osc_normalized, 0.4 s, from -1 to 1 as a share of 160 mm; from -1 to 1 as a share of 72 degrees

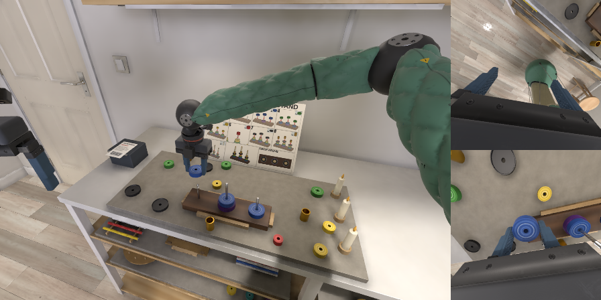R 732 80 121, 0 0 -100, -34 -94 0, 51. L 446 364 326, 0 0 -100, 0 -100 0, 110. Camera 150 2 586, 83 -3 -55, -4 -100 0

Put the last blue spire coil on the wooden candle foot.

[-0.356, -0.054, 0.102, 0.000, 0.000, 0.000, 0.25, 0.000, -0.001, 0.000, 0.000, 0.000, 0.000, -1.00]
